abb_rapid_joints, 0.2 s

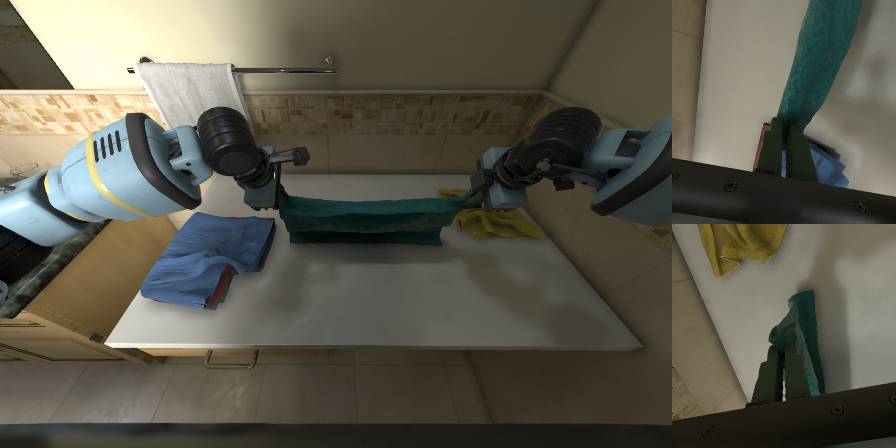R joints 123 58 -94 106 -107 72 -39, 586 -307 1002, 48 1 -88, -88 0 -48, 5. L joints 109 35 -77 103 64 -81 -24, 590 124 1002, 47 -14 -87, -88 -1 -48, 6. Torso joints 421. Base. Head 0 46. Camera 187 0 1331, 70 0 -72, 0 -100 0
T_ROB_R: MoveAbsJ [122.7,58.0,-94.5,106.4,-107.4,71.7,-38.5], vmax, fine, tool0;
T_ROB_R: g_MoveTo 4.8;
T_ROB_L: MoveAbsJ [109.1,35.2,-77.3,103.3,64.3,-81.3,-24.5], vmax, fine, tool0;
T_ROB_L: g_MoveTo 6.0;
Set_torso [421.3];
Set_base [0.0,0.0,0.0];
Set_head [0.1,45.7];

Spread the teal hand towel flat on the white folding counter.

T_ROB_R: MoveAbsJ [121.0,60.1,-95.1,110.5,-109.1,71.3,-36.2], vmax, fine, tool0;
T_ROB_R: g_MoveTo 0.0;
T_ROB_L: MoveAbsJ [107.1,36.6,-78.0,107.3,63.1,-81.4,-21.8], vmax, fine, tool0;
T_ROB_L: g_MoveTo 7.4;
Set_base [0.0,-0.2,0.0];
